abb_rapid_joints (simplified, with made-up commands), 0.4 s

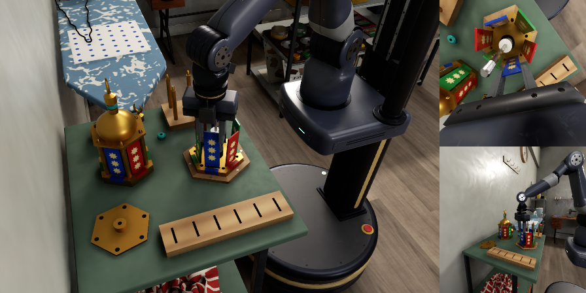R joints -22 32 87 -1 63 -38, 472 159 128, -2 -3 -100, -86 50 0, 37. Torso joints 480. Base. Camera 671 752 683, -25 -68 -68, -94 34 0
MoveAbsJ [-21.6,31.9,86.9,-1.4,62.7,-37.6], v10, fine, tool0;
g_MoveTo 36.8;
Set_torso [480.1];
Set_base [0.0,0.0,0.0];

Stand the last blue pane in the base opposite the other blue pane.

MoveAbsJ [-21.8,32.7,87.5,-1.4,61.4,-37.4], v30, fine, tool0;
g_MoveTo 1.3;
Set_base [0.0,0.2,0.0];
